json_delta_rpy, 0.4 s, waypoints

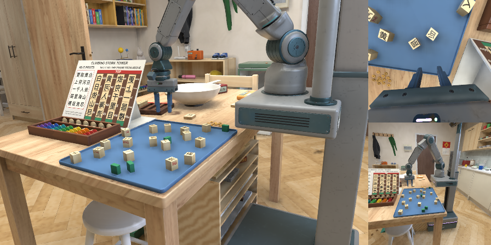R 482 180 75, 1 0 -100, 96 26 1, 38. Base. Camera -159 1058 334, 51 -81 -28, -85 -52 -5

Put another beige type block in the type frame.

{"arm": {"position": {"x": -6.3, "y": 76.4, "z": -10.6}, "rotation": {"roll": 0.4, "pitch": 0.2, "yaw": -35.0}}}
